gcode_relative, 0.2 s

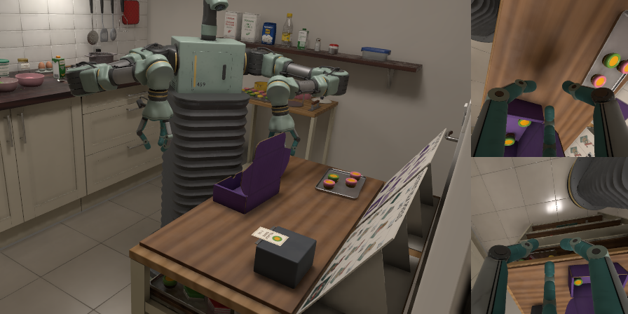R 458 -272 991, 0 0 -100, 0 100 0, 42, tips 0 -29 147, 25 14 147, -25 15 147. L 454 187 934, 13 16 -98, -9 98 15, 48, tips 0 32 147, 28 -16 146, -28 -16 146. Base. Camera 1695 -468 1454, -87 33 -37, 32 94 8

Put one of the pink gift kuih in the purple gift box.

T1 G91 G1 X-0.1 Y0.4 Z0.1
T2 G91 G1 X9.6 Y54.8 Z-3.2 A0.1 B-1.3 C-0.2 S48.6
